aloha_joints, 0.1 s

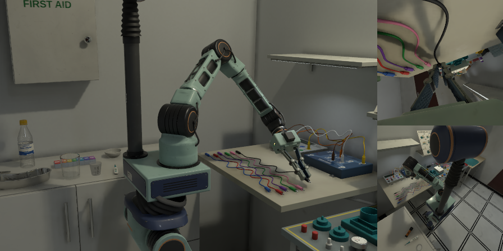R joints -40 51 -33 105 -33 51 -42, 492 -103 45, -2 -79 -61, 99 -10 9, 10. Torso joints 373. Base. Camera -482 -1178 555, 41 88 -23, 91 -42 0
[-0.691, 0.889, -0.572, 1.831, -0.581, 0.890, -0.729, 0.07, 0.373, 0.000, 0.000, 0.000]

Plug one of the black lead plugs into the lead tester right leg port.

[-0.624, 0.786, -0.544, 1.755, -0.444, 0.921, -0.701, 0.00, 0.373, 0.000, 0.000, 0.000]
